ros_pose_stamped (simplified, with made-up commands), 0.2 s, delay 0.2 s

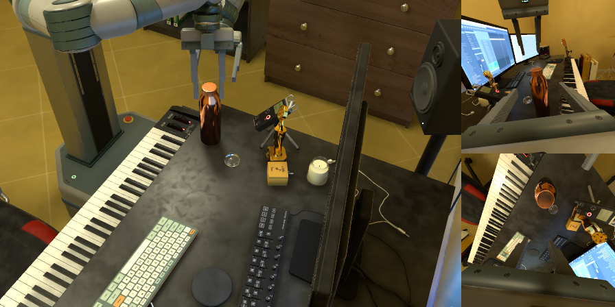R 621 -236 269, 21 -38 -90, 87 49 0, 54. L 544 -69 185, 33 -92 -21, -94 -34 0, 110. Camera 1095 -1058 1087, -30 60 -74, 89 46 1
right_pose: {position: {x: 0.6205, y: -0.2358, z: 0.2690}, orientation: {x: 0.492, y: 0.841, z: -0.115, w: 0.194}}
right_gripper: {position: 0.0539}
left_pose: {position: {x: 0.5442, y: -0.0689, z: 0.1846}, orientation: {x: 0.638, y: -0.446, z: 0.514, w: 0.360}}
left_gripper: {position: 0.1099}

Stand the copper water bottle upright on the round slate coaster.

right_pose: {position: {x: 0.5713, y: -0.1457, z: 0.2579}, orientation: {x: 0.492, y: 0.841, z: -0.115, w: 0.193}}
right_gripper: {position: 0.0719}
left_pose: {position: {x: 0.5445, y: -0.0682, z: 0.1847}, orientation: {x: 0.638, y: -0.446, z: 0.514, w: 0.360}}
